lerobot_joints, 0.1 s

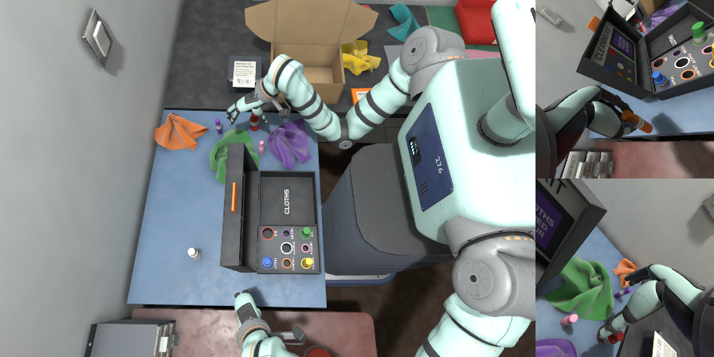R joints 28 -6 12 124 44 -136 43, 469 -221 152, 0 0 -100, 100 0 0, 81, tips 13 -10 103, 18 89 104, 3 90 105. L joints 25 51 -9 106 105 -94 -4, 460 274 124, 1 1 -100, -50 86 0, 4, tips 12 -29 104, 19 -52 106, 3 -41 103. Torso joints 267. Base. Camera 429 262 870, -2 -39 -92, -100 1 2
{"right_j1.pos": 27.8, "right_j2.pos": -5.8, "right_j3.pos": 11.5, "right_j4.pos": 124.3, "right_j5.pos": 44.4, "right_j6.pos": -135.7, "right_j7.pos": 43.4, "right_grip.pos": 100, "right_thumb_x.pos": 12.6, "right_thumb_y.pos": -10.3, "right_thumb_z.pos": 103.3, "right_index_x.pos": 17.8, "right_index_y.pos": 89.0, "right_index_z.pos": 104.3, "right_middle_x.pos": 3.4, "right_middle_y.pos": 89.6, "right_middle_z.pos": 105.3, "left_j1.pos": 24.6, "left_j2.pos": 51.5, "left_j3.pos": -8.6, "left_j4.pos": 106.1, "left_j5.pos": 104.6, "left_j6.pos": -93.7, "left_j7.pos": -4.0, "left_grip.pos": 5, "left_thumb_x.pos": 12.0, "left_thumb_y.pos": -29.4, "left_thumb_z.pos": 103.8, "left_index_x.pos": 19.0, "left_index_y.pos": -51.8, "left_index_z.pos": 105.7, "left_middle_x.pos": 3.3, "left_middle_y.pos": -41.0, "left_middle_z.pos": 102.9, "t1.pos": 267.3, "forward.pos": 0.0, "left.pos": 0.0, "turn_left.pos": 0.0}

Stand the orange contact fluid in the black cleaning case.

{"right_j1.pos": 27.9, "right_j2.pos": -5.8, "right_j3.pos": 11.5, "right_j4.pos": 124.3, "right_j5.pos": 44.4, "right_j6.pos": -135.8, "right_j7.pos": 43.4, "right_grip.pos": 100, "right_thumb_x.pos": 12.6, "right_thumb_y.pos": -10.3, "right_thumb_z.pos": 103.3, "right_index_x.pos": 17.8, "right_index_y.pos": 89.0, "right_index_z.pos": 104.3, "right_middle_x.pos": 3.4, "right_middle_y.pos": 89.6, "right_middle_z.pos": 105.3, "left_j1.pos": 19.0, "left_j2.pos": 52.3, "left_j3.pos": -6.8, "left_j4.pos": 114.9, "left_j5.pos": 98.4, "left_j6.pos": -91.1, "left_j7.pos": 6.7, "left_grip.pos": 0, "left_thumb_x.pos": 15.4, "left_thumb_y.pos": -42.2, "left_thumb_z.pos": 99.6, "left_index_x.pos": 17.1, "left_index_y.pos": -38.3, "left_index_z.pos": 100.9, "left_middle_x.pos": 3.3, "left_middle_y.pos": -40.7, "left_middle_z.pos": 102.8, "t1.pos": 267.0, "forward.pos": 0.0, "left.pos": 0.0, "turn_left.pos": 0.0}
